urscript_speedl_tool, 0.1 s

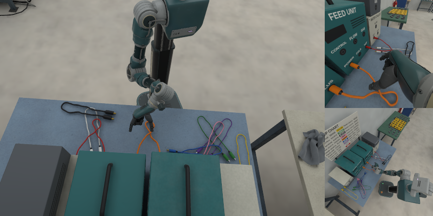R -28 959 410, 2 84 -55, -100 0 -4, 61, tips 16 -4 124, 15 100 125, 6 43 74, -10 40 66, -21 39 60. Base. Camera 1108, 7 87 49, 100 -8 0

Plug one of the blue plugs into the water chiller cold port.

speedl(in_tool([0.031, -0.115, 0.045, 0.40, -0.19, -0.57]), a=5)
rq_move(135)
set_thumb([0.000, 0.034, -0.038])
set_index([0.000, -0.054, -0.047])
set_middle([0.000, 0.000, 0.000])
set_ring([0.000, 0.000, 0.000])
set_little([0.000, 0.000, 0.000])
set_base([0.000, 0.000, 0.00])
